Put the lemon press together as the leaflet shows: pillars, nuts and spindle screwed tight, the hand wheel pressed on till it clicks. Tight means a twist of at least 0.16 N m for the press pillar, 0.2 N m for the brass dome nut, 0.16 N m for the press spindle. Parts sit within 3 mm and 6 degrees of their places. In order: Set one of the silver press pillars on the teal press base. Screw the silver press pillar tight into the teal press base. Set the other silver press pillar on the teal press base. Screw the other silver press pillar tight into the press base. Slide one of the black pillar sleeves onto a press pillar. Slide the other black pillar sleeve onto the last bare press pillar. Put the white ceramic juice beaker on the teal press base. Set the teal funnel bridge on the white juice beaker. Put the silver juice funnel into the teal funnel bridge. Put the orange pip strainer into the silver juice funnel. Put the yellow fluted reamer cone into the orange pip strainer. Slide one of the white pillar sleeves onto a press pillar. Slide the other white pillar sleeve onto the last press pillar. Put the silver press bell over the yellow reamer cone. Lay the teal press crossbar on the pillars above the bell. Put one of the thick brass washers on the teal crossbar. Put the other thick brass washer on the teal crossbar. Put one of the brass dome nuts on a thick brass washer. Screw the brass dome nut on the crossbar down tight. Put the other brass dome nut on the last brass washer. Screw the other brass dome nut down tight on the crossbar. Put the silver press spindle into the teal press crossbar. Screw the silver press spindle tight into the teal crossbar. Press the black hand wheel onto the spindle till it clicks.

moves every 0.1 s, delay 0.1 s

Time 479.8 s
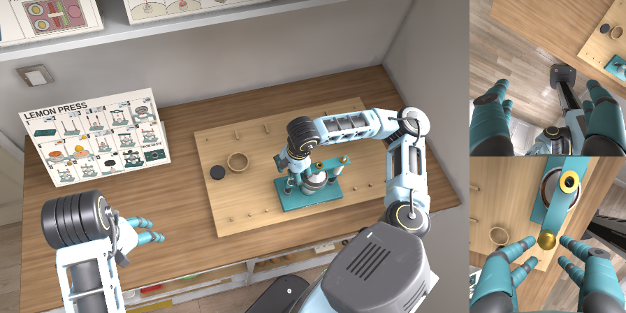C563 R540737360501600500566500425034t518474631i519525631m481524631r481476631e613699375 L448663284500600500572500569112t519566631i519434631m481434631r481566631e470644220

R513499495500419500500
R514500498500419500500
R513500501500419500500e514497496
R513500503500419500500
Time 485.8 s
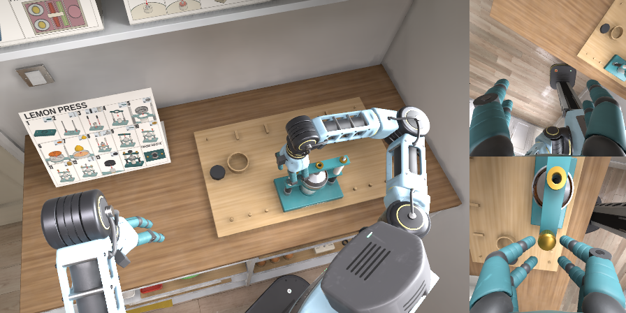C563 R540737361500600500550500413035t518474631i519525631m481524631r481475631e613698375 L448663284500600500572500569112t519566631i519434631m481434631r481566631e470644219

R512500493500419500500
R513499495500419500500
R514499498500419500500
R514499501500419500500
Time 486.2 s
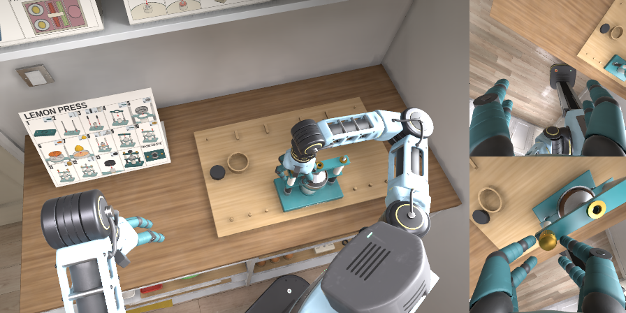C563 R543737359500600501598500481034t519475631i519525631m481525631r481475631e616699375 L448663284500600500572500569112t519566631i519434631m481434631r481566631e470644219

R513500503500418499500
R512500506500418499500e512498496
R509500508500419499500
R507499510500419500500
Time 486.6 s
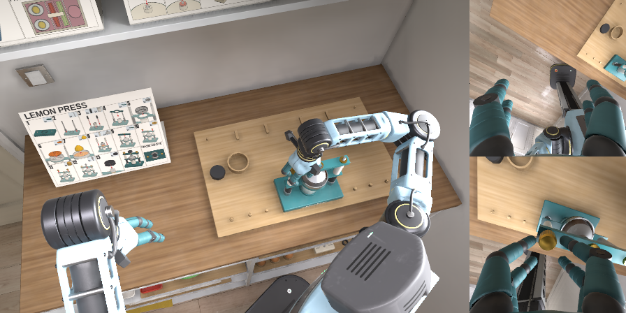C563 R547737359500600501578500563034t519475631i519525631m481525631r481475631e620700373 L448663284500600500572500569112t519566631i519434631m481434631r481566631e470644219

R505499511500419500500
R503499512500419500500
R500500512500419500500
R497500511500419500500
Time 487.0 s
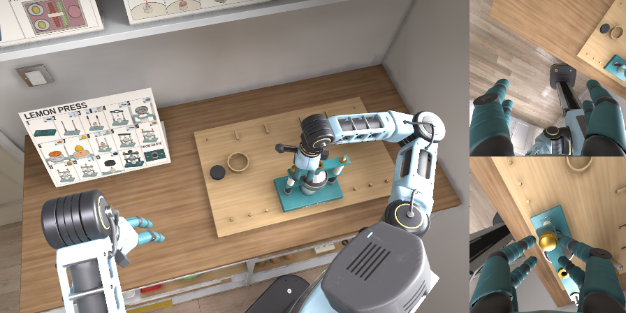C563 R548737363500600500503500600034t519475631i519525631m481525631r481475631e622699372 L448663284500600500572500569112t519566631i519434631m481434631r481566631e470644220

R494500510500418500500t500505500i500495500m500494500r500506500e493499503
R492499509500419500500t500511500i500489500m500488500r500512500
R491499507500423500500t500512500i500489500m500488500r500512500
R493500504500443500500t500505500i500489500m500495500r500505500
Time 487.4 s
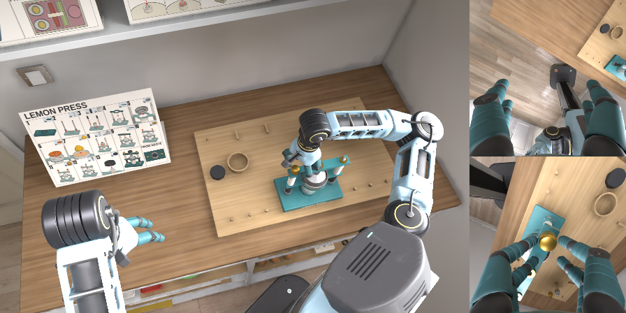C563 R547737367500600500426500567025t519480631i519522631m481520631r481479631e621700373 L448663284500600500572500569112t519566631i519434631m481434631r481566631e470644220

R495500501501466500500t499498500i500502500m500495500r500505500
R498500500t499515493i500479491m500481491r500519491
Rt500529485i500461476m500464476r500536476
R500499499500498500500t500537476i500452461m500459462r500542462
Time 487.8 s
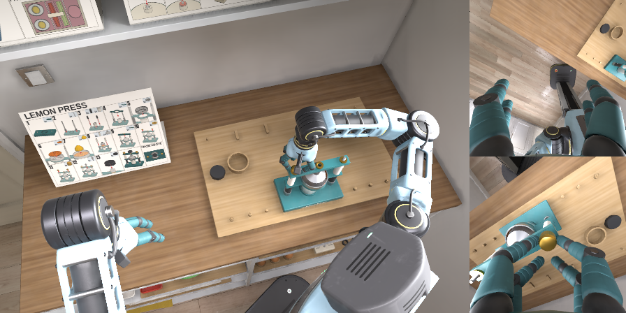C563 R545737368500600500403500525021t519481631i519519631m481510630r481490630e619700374 L448663284500600500572500569112t519566631i519434631m481434631r481566631e470644220

Rt500536478m500464467r500536467
R500499499m500465468
Ri500452462
hold
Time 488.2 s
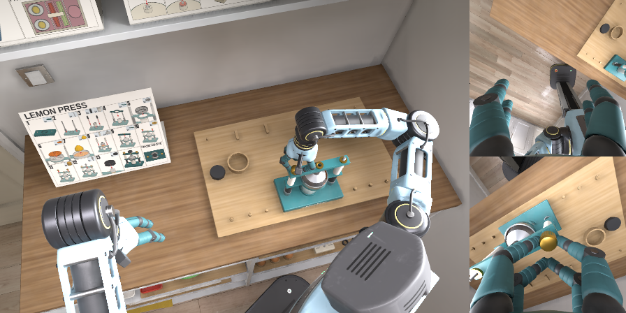C563 R545737368500600500403500523018t519484630i519518631m481504627r481495627e619700374 L448663284500600500572500569112t519566631i519434631m481434631r481566631e470644220

hold
R504499498500525500500
R507499495500549500500
R510499493500570500500
R509499490500579500500
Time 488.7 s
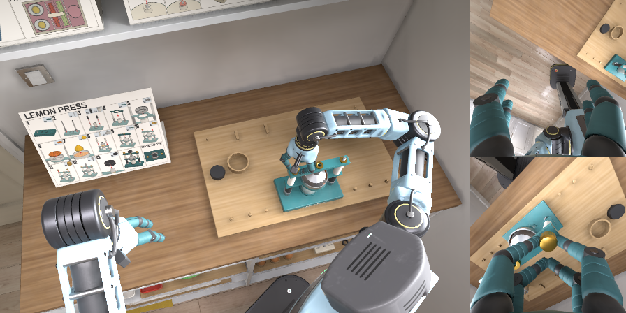C563 R546737367500600500412500548018t518484630i519518631m481504627r481495627e620700373 L448663284500600500572500569112t519566631i519434631m481434631r481566631e470644220

R508499488500582500500
R505499487500583500500
R503499486500583500500e501496500
R500499486500583500500
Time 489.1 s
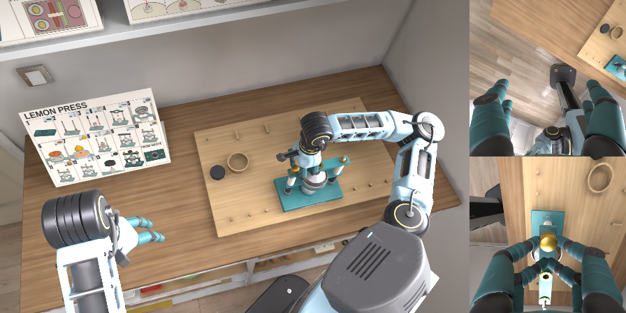C563 R548737364500600500480500598018t518484630i519518631m481504627r481495627e622700372 L448663284500600500572500569112t519566631i519434631m481434631r481566631e470644220

R497499486500583500500
R495499487500583501500
R492499489500584501500
R490499491500584501500
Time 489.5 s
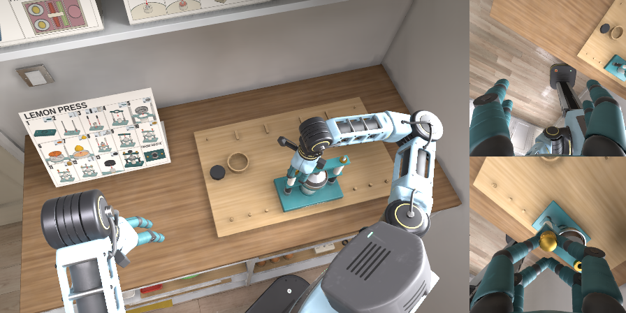C563 R547737360500600501563499578018t518484630i519518631m481504627r481495627e621699373 L448663284500600500572500569112t519566631i519434631m481434631r481566631e470644219

R489499493500584500500t500534479i499452461e486498506
R488499496500583500500
R488499499500583500500
R488499502500583501500
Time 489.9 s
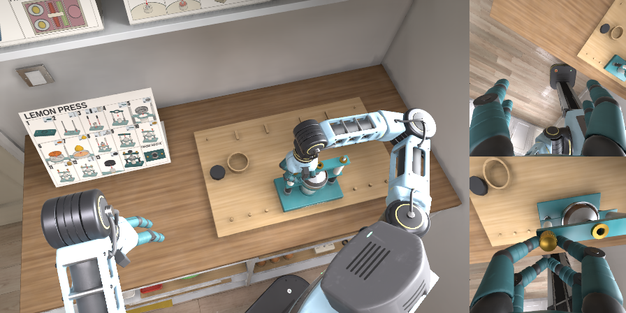C563 R544737359501600500600499500018t518484630i519518631m481504627r481495627e617699374 L448663284500600500572500569112t519566631i519434631m481434631r481566631e470644219

R489499504500583501500
R491499506501583501500
R493499508501583500500
R495499510500582500500e496496502
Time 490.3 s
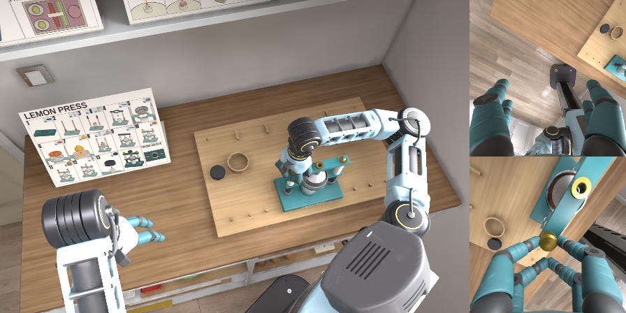C563 R540737360500600500564500423018t518484630i519518631m481504627r481495627e613699375 L448663284500600500572500569112t519566631i519434631m481434631r481566631e470644219

R497499509500571500500
R499499507500558500500
R501499506501548500500
R501499505501541500500
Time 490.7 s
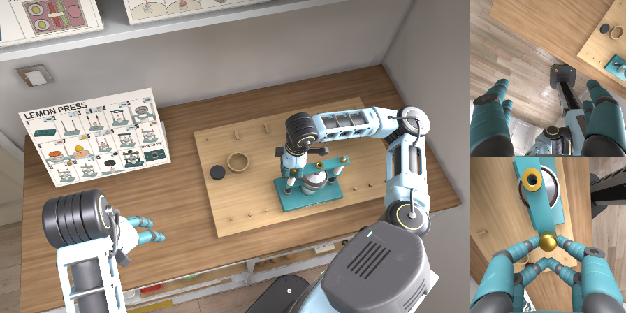C563 R539737364500600499496499400018t518484630i519518631m481504627r481495627e613698375 L448663284500600500572500569112t519566631i519434631m481434631r481566631e470644219

R501499503501529500500
Rt501534479i499452460
Ri499452460
Ri499452460
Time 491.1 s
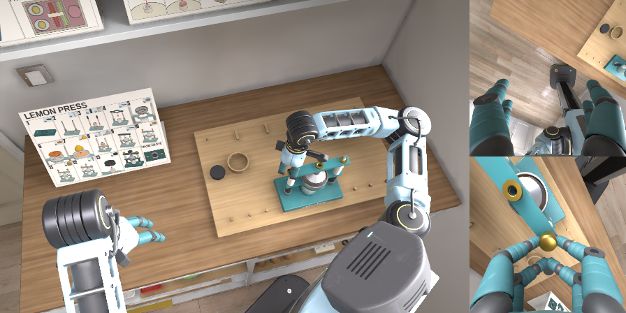C563 R539737365500600500466500406018t518484630i519518631m481504627r481495627e613698375 L448663284500600500572500569112t519566631i519434631m481434631r481566631e470644219

Ri499452460
Ri499452460
R500498498500502500500i499452460
R501498499500509500500i499452460
R501499500500516500500i499452460
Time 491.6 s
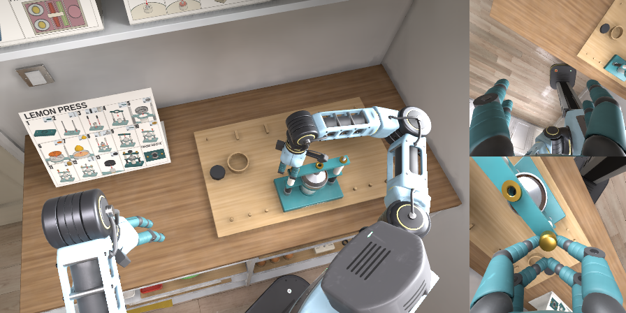C563 R539737365500600500465500406018t519484630i519518631m481504627r481495627e613698375 L448663284500600500572500569112t519566631i519434631m481434631r481566631e470644219

R502499501500523500500i499452460
R502499502500526500500i499452460
R502498502500527500500i499452460
R502498502500526500500i499452460
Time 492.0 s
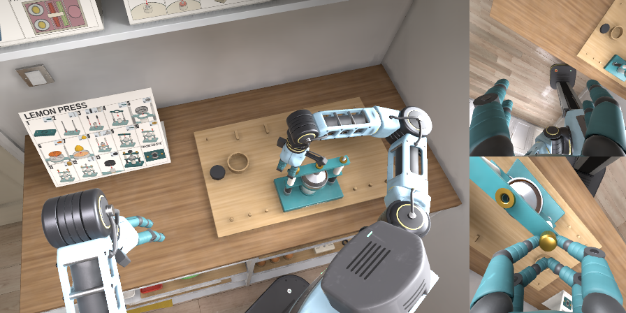C563 R540737366500600500448500415018t519484630i519518631m481504627r481495627e614698375 L448663284500600500572500569112t519566631i519434631m481434631r481566631e470644219

R502498501501519500500i499452460
Ri499452460
Rt500534480i498452460
R500499499500503500500i498452460
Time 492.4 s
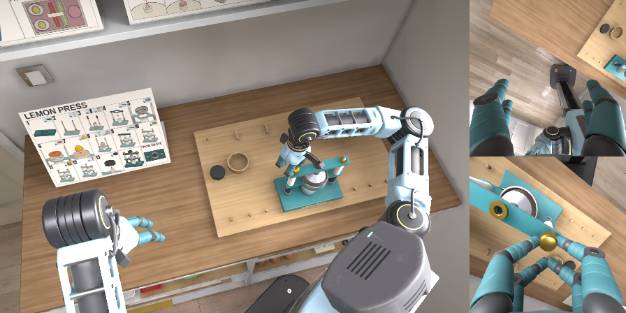C563 R540737367500600500431500428018t519484630i519518631m481504627r481495627e615698375 L448663284500600500572500569112t519566631i519434631m481434631r481566631e470644219

Ri498452460
Ri498452460
R500499499500502500500i498452460
R501499499500507500500i498452460
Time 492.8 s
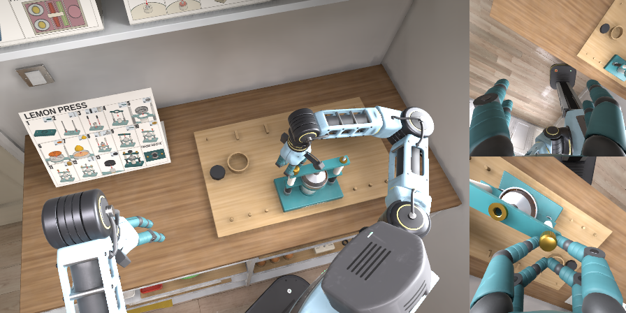C563 R541737367500600500429500429018t518484630i519518631m481504627r481495627e615698375 L448663284500600500572500569112t519566631i519434631m481434631r481566631e470644220

R502498500500514500500i498452460
R502499500500519499500t501534480i498452460
R503499501500522499500i498452460
R503499501500523500500i498452460
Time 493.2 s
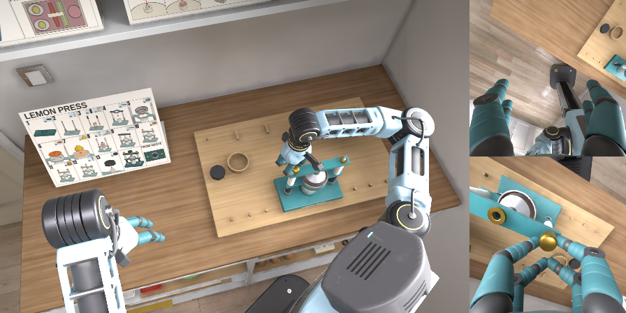C563 R541737367500600500423500437018t518484630i519518631m481504627r481495627e615698375 L448663284500600500572500569112t519566631i519434631m481434631r481566631e470644220

R503498500500522500500i498452460
R502498500500516500500i498452460
R501499499500510500500i498452460
Ri498452460
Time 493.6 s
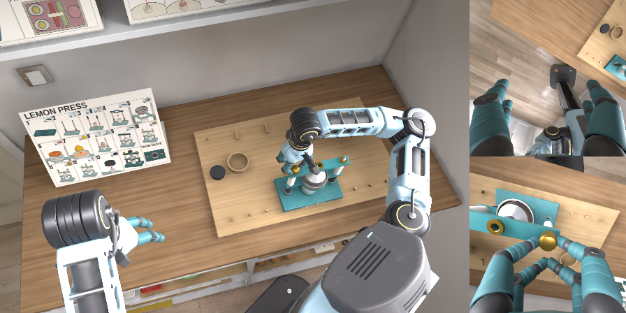C563 R542737367500600500411500455018t518484630i519518631m481504627r481495627e616698374 L448663284500600500572500569112t519566631i519434631m481434631r481566631e470644220

Ri498452460
Ri498452460
Ri497452460
Rt501527487i498460473m500471478r500529478
Rt500510497i499484494m500489494r500511494
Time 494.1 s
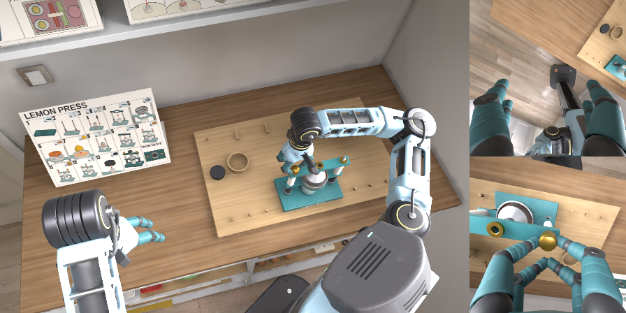C563 R542737368500600500409500458019t518483631i519518631m481504627r481495627e616698374 L448663284500600500572500569112t519566631i519434631m481434631r481566631e470644220

R500498498501500500500t500499500i500501500m500501500r500499500
Rt500497500i500503500m500503500r500497500
R500497499t501496500i500505500m500505500r500495500
R501487499500501500500t501492500i500508500m500514502r500487502
R502476501i500506500r500487503
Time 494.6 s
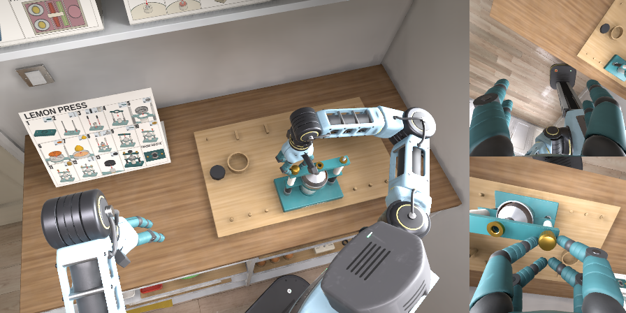C563 R542737367500600500409500457027t518479631i519522631m481509628r481491628e616698375 L448663284500600500572500569112t519566631i519434631m481434631r481566631e470644220

R510469507500500500500m500515503r500486503
R519469516500496500500m500510502r500490502
R534476530500488500500m500507501
R547485542500479499500r500496500
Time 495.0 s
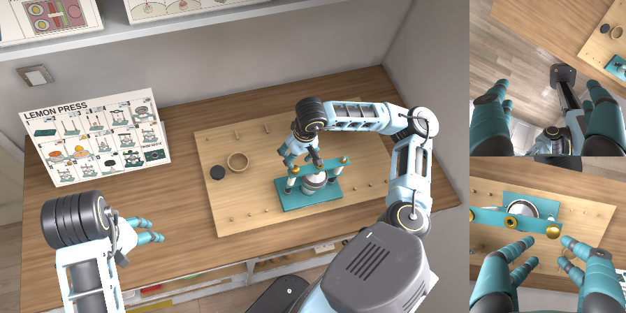C563 R545728370500600500410500456038t518473631i519527631m481524631r481476631e617696374 L448663283500600500572500569112t519566631i519434631m481434631r481566631e470644219

R556495549500470499500
R560503553500463499500
R561510553500459499500
R562515553501457499500
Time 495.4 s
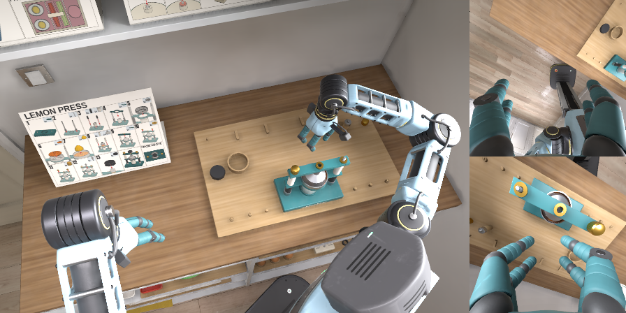C563 R560727386500600499428499431038t518472631i519527631m481526631r481473631e629696369 L448663284500600500572500569112t519566631i519434631m481434631r481566631e470644219

R562520552501456499500
R563523551502456500500
R563526550501456500500
R563529549502456499500
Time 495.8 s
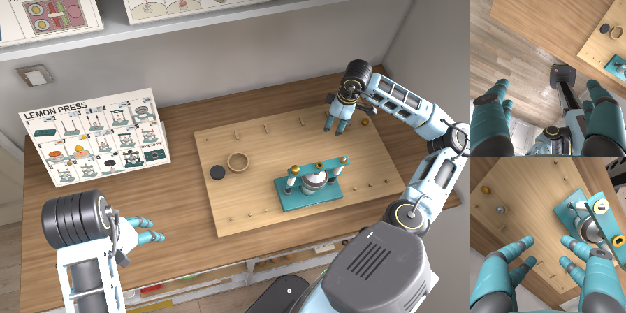C563 R579733402499600499466499406038t518472631i519527631m481527631r481473631e640696362 L448663284500600500572500569112t519566631i519434631m481434631r481566631e470644220

R563533548502456499500
R562537547502456499500
R561542545502456499500
R560546544502456499500
